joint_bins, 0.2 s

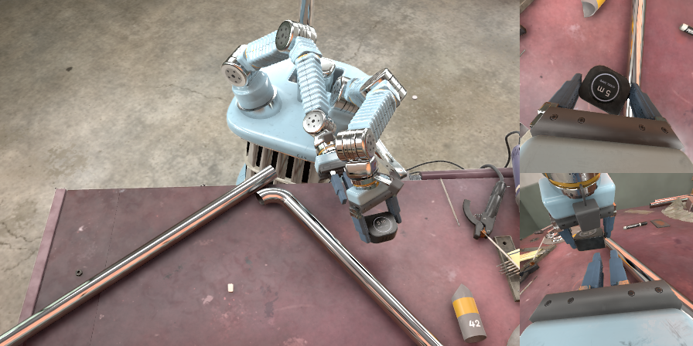R joints -82 61 -53 76 153 11 56, 565 353 109, 76 64 -13, 64 -76 0, 17. L joints 17 30 32 50 116 -88 56, 621 452 113, 29 46 -84, 85 -53 0, 85. Torso joints 251. Camera 1308 509 1202, -53 -29 -80, -42 91 -5

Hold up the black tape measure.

135 131 134 117 124 123 129 46 128 128 128 128 128 128 128 224 128
